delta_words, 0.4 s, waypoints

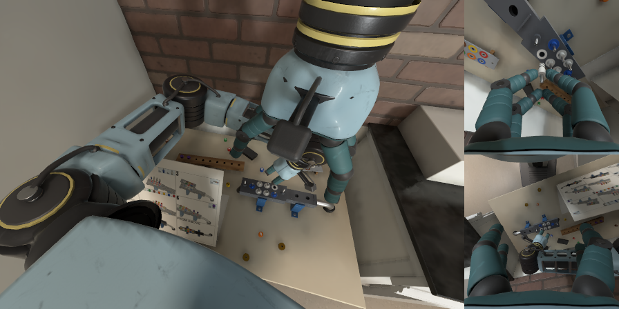R 71 182 128, 0 100 0, -86 0 50, 112, tips 19 -66 131, 19 66 131, -19 66 131, -19 -66 131. L 149 488 284, -15 96 23, -83 0 -56, 9, tips 19 12 130, 19 -12 131, -19 -5 131, -19 8 131. Base. Camera 1496, 0 80 60, 100 0 0

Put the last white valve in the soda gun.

R right 0 L left 1 down 39 away 1 close 9t500497499i500505498m500505498r500495498 B500500500
